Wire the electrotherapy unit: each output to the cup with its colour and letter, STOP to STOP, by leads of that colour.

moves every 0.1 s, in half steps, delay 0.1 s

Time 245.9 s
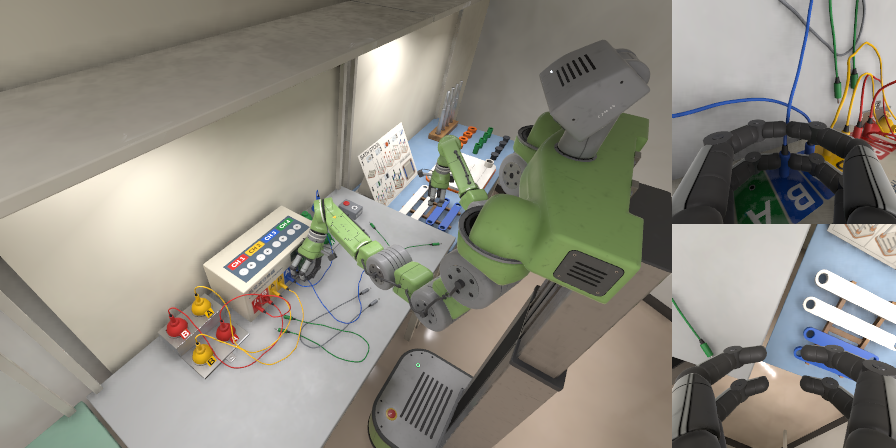C543 R608722523500600500518500598032t519476630i518524630m482524630r482475631e624677450 L478737432471587460450450429000t519508630i518496631m482491629r482511629e541675394

R484500482 L500500498i500529473
R460504466500496500500 L498498498t500488491i500520483m500518487r500481487
R432506455500480500500 Lt500504498i500498495m500500497r500498497
R408510450500464500500 L500498498t500515502i500482499m500487501r500511501
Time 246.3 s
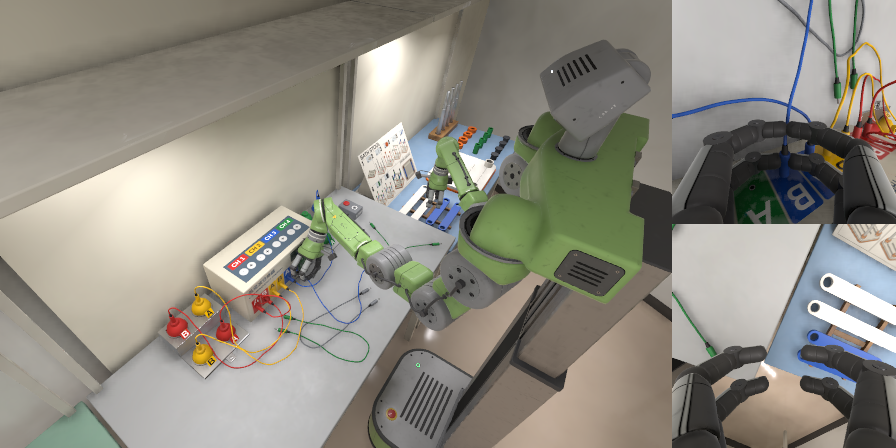C543 R604722520500600500517500599032t519476630i518524630m482524630r482475631e624677447 L478737432471587459450450429000t519508630i518496631m482491629r482511629e541675394

R389512446500454502500 Lt499517503i500478500m500484502r500514502
R380514439500448502500 L504496500t499515503i500479502m500484502r500515502
R379512431500446502500e475512495 L510484503t500506500i500490501m500492501r500508501
R388512420500446502500e477514493 L520468502502500500500t500501499i500498500m500498500r500502500
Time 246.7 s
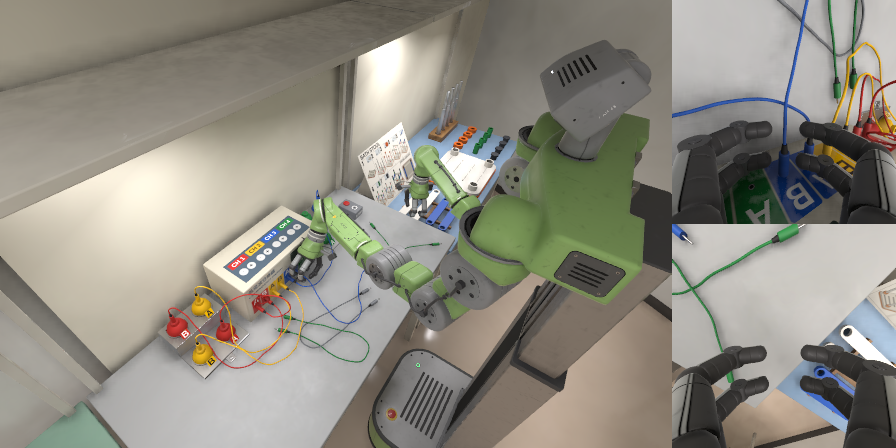C543 R578725507501600500480500598032t519476630i518524630m482524630r482475631e619679443 L479736432471587459450450429034t518526632i518476630m482475630r482524630e541675394

R406512400498446502500e490516479 L529454493504500498500t500499499m500501500r500499500
R426510384498448502500 L534448478505502493500
R437514376498446502500 L530452460509502487500t500499500m500501500
R438520380498446502500 L523460441514500480500
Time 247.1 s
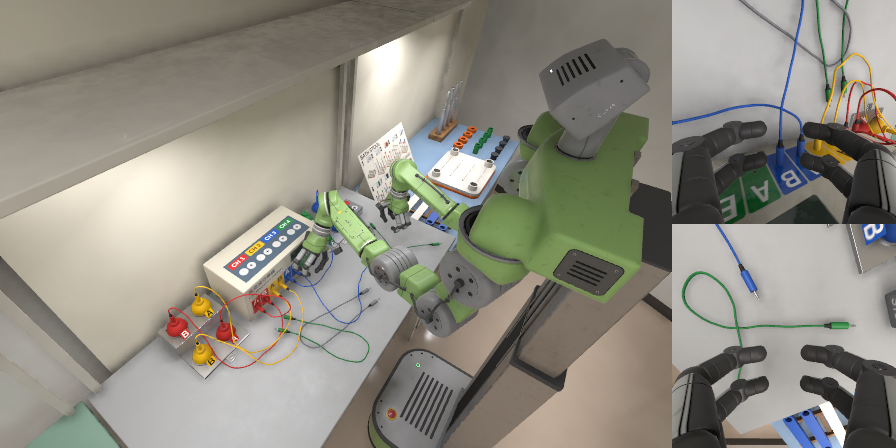C543 R559728485500600501444500583032t519476630i518524630m482524630r482475631e619681438 L485726430473589463448454428034t518525631i518475630m482475630r482525630e545673388

R434528399498454502500 L515468422521500473500
R435536425498464500500 L510476408527500471500
R455538457498478500500 L507482401531498472500
R480534482498490502500 L506488399532498478500
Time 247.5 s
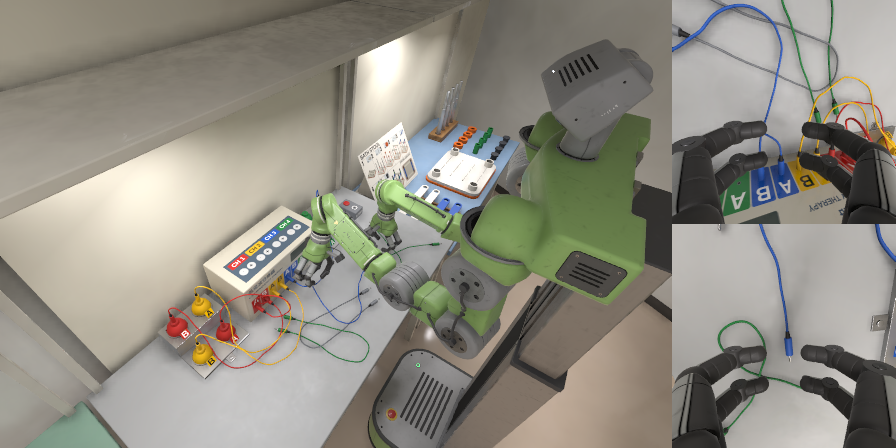C543 R545735466501600500421500562032t519476630i518524630m482524630r482475631e615684436 L488720414490597480442478422033t518525631i518475630m482475630r482525630e549673371

R495524495 L507492403528498485500
R502514498e500504500 L508498412523496491500e530522446
R502506500 L505508439514496496500
L504514467
